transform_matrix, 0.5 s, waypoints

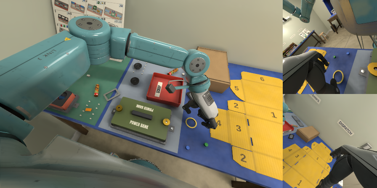R 315 -453 312, 0 0 -100, 100 0 0, 96, tips 15 -12 123, 21 106 124, 4 106 125. L 376 -121 46, -4 1 -100, 49 87 -1, 30, tips 16 -16 107, 16 -78 108, 6 -44 74. Base. Head 18 57. Camera 157 22 471, 52 17 -84, 31 -95 0
right matrix: 0.001 1.000 -0.002 0.315 1.000 -0.001 0.002 -0.453 0.002 -0.002 -1.000 0.312; gripper: 0.096; thumb: 0.015 -0.012 0.123; index: 0.021 0.106 0.124; middle: 0.004 0.106 0.125
left matrix: -0.870 0.491 -0.040 0.376 0.491 0.871 0.009 -0.121 0.040 -0.012 -0.999 0.046; gripper: 0.030; thumb: 0.016 -0.016 0.107; index: 0.016 -0.078 0.108; middle: 0.006 -0.044 0.074
base: 0.000 0.000 0.000
head: 0.315 0.994

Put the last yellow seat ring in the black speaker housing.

right matrix: 0.001 1.000 -0.002 0.314 1.000 -0.001 0.002 -0.453 0.002 -0.002 -1.000 0.313
left matrix: -0.873 0.487 -0.036 0.378 0.487 0.873 0.007 -0.122 0.035 -0.011 -0.999 -0.001; thumb: 0.016 -0.015 0.107; index: 0.017 -0.078 0.108
